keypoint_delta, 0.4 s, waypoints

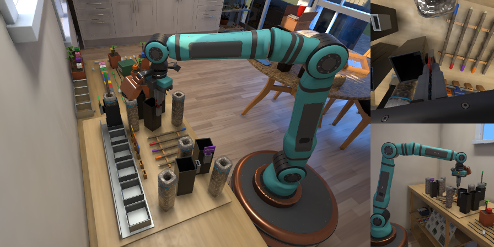R -70 532 721, 0 100 0, 76 0 -65, 2. Camera 1490, 5 67 74, 100 -8 0

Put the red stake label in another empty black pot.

R499506500490501509512501490
